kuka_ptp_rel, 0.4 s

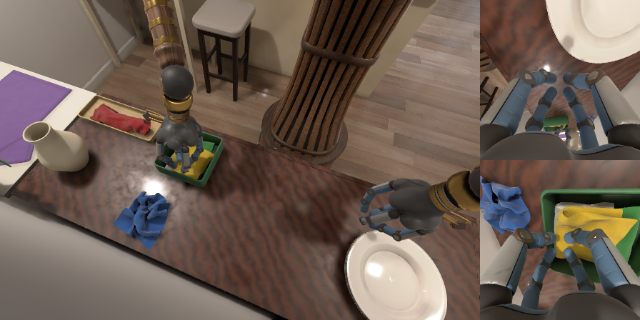R joints 53 97 -123 94 79 -42 -86, 780 -405 71, 33 0 -94, -66 72 -23, 28, tips 0 -24 179, 24 0 179, 0 24 179, -24 0 179. L joints 45 89 -107 91 98 -57 -94, 756 187 117, 9 -30 -95, 73 66 -14, 24, tips 0 22 179, 22 0 179, 0 -22 179, -22 0 179. Torso joints 353. Base. Camera 1036 -112 745, -44 -15 -88, -35 93 2

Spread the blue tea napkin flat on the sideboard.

R: PTP_REL {A1 0.52, A2 1.10, A3 1.28, A4 0.69, A5 -0.33, A6 -0.14, A7 0.38}
L: GRIP(23.7)
